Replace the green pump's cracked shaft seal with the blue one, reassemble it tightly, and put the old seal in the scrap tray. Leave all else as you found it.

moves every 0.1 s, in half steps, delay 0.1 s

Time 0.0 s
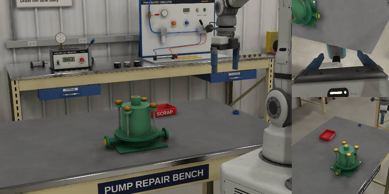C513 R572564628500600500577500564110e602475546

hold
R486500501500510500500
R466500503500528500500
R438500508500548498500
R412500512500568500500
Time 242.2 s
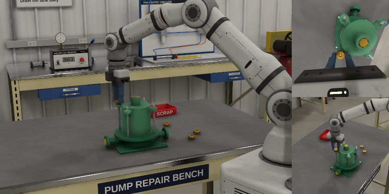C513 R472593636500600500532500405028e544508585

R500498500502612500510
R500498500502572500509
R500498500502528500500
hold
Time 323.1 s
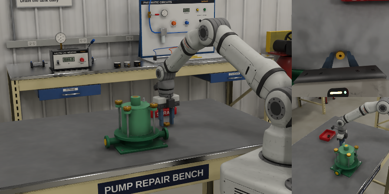C513 R520632686500600500586500550034e560526617

hold
hold
hold
R500480500500492500500
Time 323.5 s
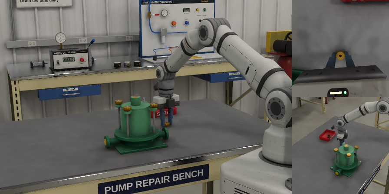C513 R520632686500600500586500550029e560526617

R498456498500476500500
R494434490500446500500
R489424482500420500500
R483418473500404500500
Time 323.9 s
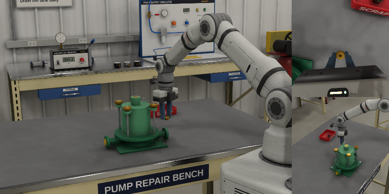C513 R518620684500600500563500577029e562520613

R478416463500396500500
R472418455498392500500
R470418453498392498500
R470420453500392498500
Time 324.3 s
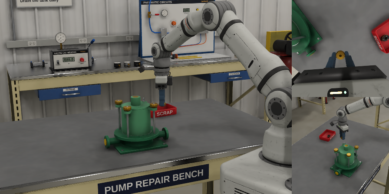C513 R513603675500600500491500600029e562510604

R470422451500392500500
R470426449498392500500
R468432447498392500500
R464440443500392500500
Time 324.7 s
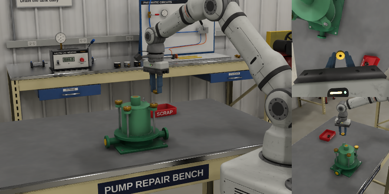C513 R507588665500600500423500564029e562502595

R461450437500394500500
R459462432500394500500
R457478432498394500500
R466504445498402500500
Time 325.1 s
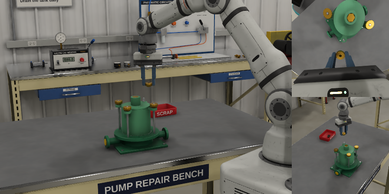C513 R500580652500600501400500502029e562497588

R477530465498416500500
R489544484500448500500
R496546494500476500500
R500538498
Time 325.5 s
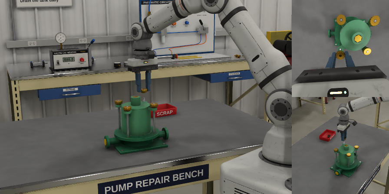C513 R496587646500600500412500452029e559497585

R502526500
R502512500
hold
R500500500
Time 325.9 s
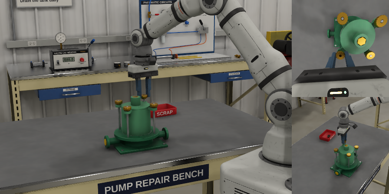C513 R496591646500600500412500452029e558498586

hold
R500500500
R500506500
R500510500
R500512500
R500508500500508500500
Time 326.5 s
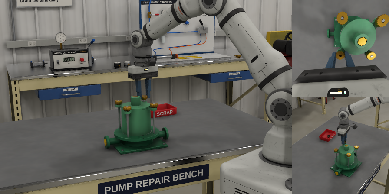C513 R496592646500600500412500452029e558498586

R500504498500548502500
R500504498500592500500
R500504498500616500500
R500502498500622500500
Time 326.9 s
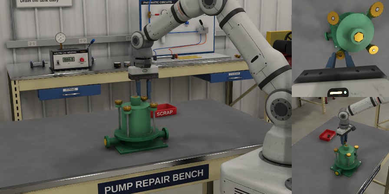C513 R496593646500600500401500483028e558498587

R500502498500622500500
R500502498500622500500
R500502498500622500500
R500502498500622500500
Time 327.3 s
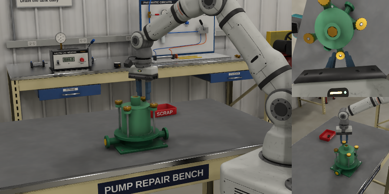C513 R496593646500600500431500573028e558499587

R500502498500622500500
R500502498500622500500
R500502498500620502500
R500502498500620502500
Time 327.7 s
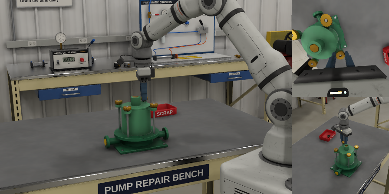C513 R496593646500600500501500600028e558499587

R500502498500622500500
R500502498500622500500
R500500498500622500500
R500500498500622500500
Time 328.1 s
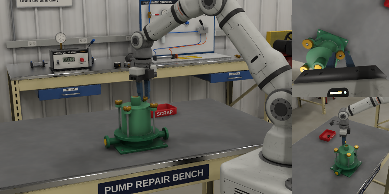C513 R496593646500600500577500564028e558499587

R500500498500622500500
R500500498500622500500
R500500498500620500500
R500500498500620500500
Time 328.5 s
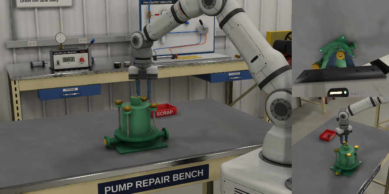C513 R496593646500600500598500481028e558499587

R500500498500620500500
R500500498500620500500
R500500498500620500500
R500500498500620500500
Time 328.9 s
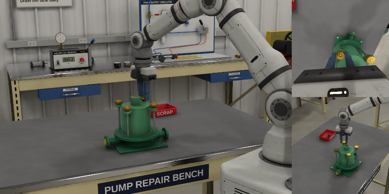C513 R496593646500600500549500413028e558499587

R498498498500620500500
R498500498500614500510
R498500498502572500509
R500498498500528500500
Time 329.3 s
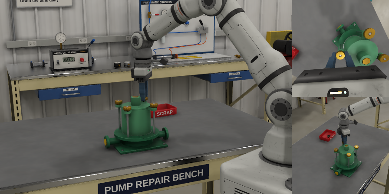C513 R496593646500600500459500409035e557499587

hold
R502498502500492500500
R500500500500450500500
R498500500500404500500
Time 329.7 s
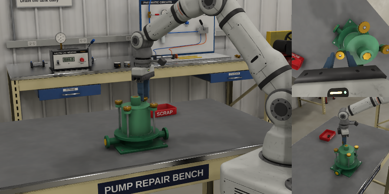C513 R496593646500600500457500410037e558499587

R500500500500382500500
R500500500500378500500
R500500500500376500500
R500500500500376500500
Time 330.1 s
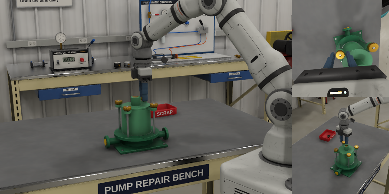C513 R496593646500600500532500405037e558499587

R502500500500378500500
R502498500500378500500
R500498500500376500500
R500500500500376498500
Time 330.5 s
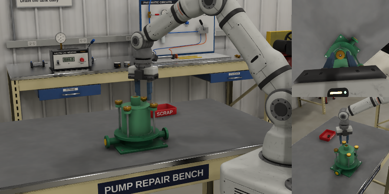C513 R496593646500600500594500465037e558498586

R500500500500378498500
R500500500498378498500
R500500500498376500500
R500500500500376500500
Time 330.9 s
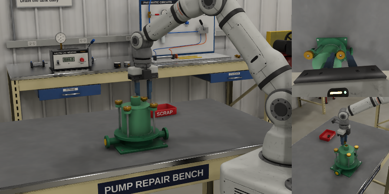C513 R496593646500600500586500551037e558499587

R500500500500378500500
R500498498500378500500
R500500500500376500500
R500500500500376500500
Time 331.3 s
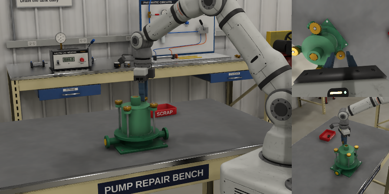C513 R496593646500600500514500599037e558499587

R500500500500378500500
R500498500500378500500
R500498500500376500500
R500500500500384500481
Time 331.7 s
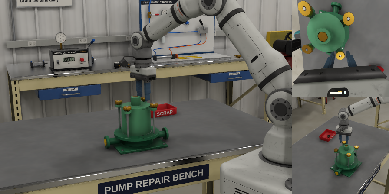C513 R496593646500600500431500573037e558499587

R500500500500426500500
hold
hold
hold
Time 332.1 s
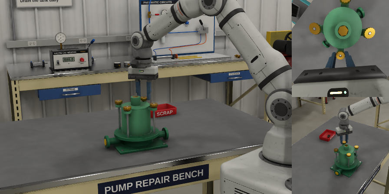C513 R496593646500600500403500526029e558499587

hold
R498500500502546500500
R498500500502590500500
R498500500500612500500
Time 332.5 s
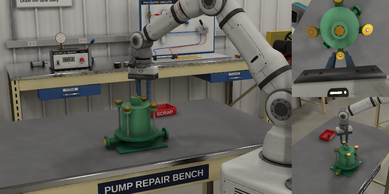C513 R496593646500600500416500554028e558499587

R498500500500614500500
R500500500500616502500
R500500500500616502500
R500500500500614500500
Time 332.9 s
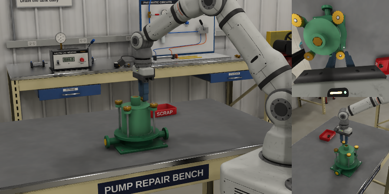C513 R496593646500600500472500596028e558499587

R500500500500612500500
R500500500502614500500
R500500500502614500500
R500500500500612500500
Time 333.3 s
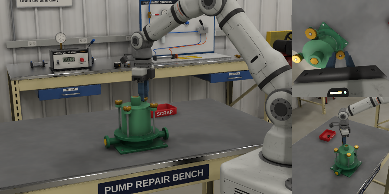C513 R496593646500600500552500586028e558499587

R500500500500612500500
R500500500502614500500
R498500500502614500500
R498500498500612500500
